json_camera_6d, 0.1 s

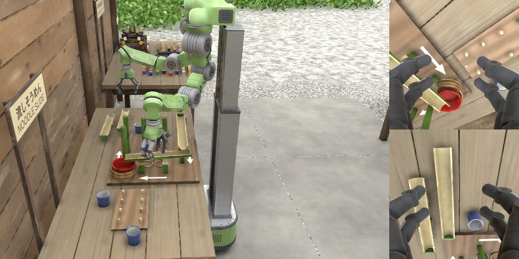R -434 -252 2330, -3 88 47, 100 -1 8, 77, tips 19 -46 147, 18 46 146, -18 47 146, -18 -46 147. L -181 109 1618, -3 88 47, -53 38 -75, 62, tips 18 39 146, 18 -39 146, -18 -39 146, -18 39 146. Base. Camera 1086, 3 -88 -47
{"right": {"position": [-0.434, -0.252, 2.330], "rotation": [-0.078, -0.472, 0.878, 0.997, -0.012, 0.082], "gripper": 0.077, "thumb": [0.019, -0.046, 0.147], "index": [0.018, 0.046, 0.146], "middle": [-0.018, 0.047, 0.146], "ring": [-0.018, -0.046, 0.147]}, "left": {"position": [-0.181, 0.109, 1.618], "rotation": [0.845, 0.270, -0.461, -0.534, 0.385, -0.753], "gripper": 0.062, "thumb": [0.018, 0.039, 0.146], "index": [0.018, -0.039, 0.146], "middle": [-0.018, -0.039, 0.146], "ring": [-0.018, 0.039, 0.146]}, "base": [0.000, 0.000, 0.000]}

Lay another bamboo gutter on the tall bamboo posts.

{"right": {"position": [-0.446, -0.214, 2.306], "rotation": [-0.078, -0.470, 0.879, 0.997, -0.012, 0.082], "gripper": 0.077, "thumb": [0.019, -0.047, 0.147], "index": [0.018, 0.047, 0.146], "middle": [-0.018, 0.047, 0.146], "ring": [-0.018, -0.047, 0.147]}, "left": {"position": [-0.181, 0.109, 1.618], "rotation": [0.845, 0.270, -0.461, -0.534, 0.385, -0.753], "gripper": 0.062, "thumb": [0.018, 0.038, 0.146], "index": [0.018, -0.039, 0.146], "middle": [-0.018, -0.038, 0.146], "ring": [-0.018, 0.038, 0.146]}, "base": [0.000, 0.000, 0.000]}
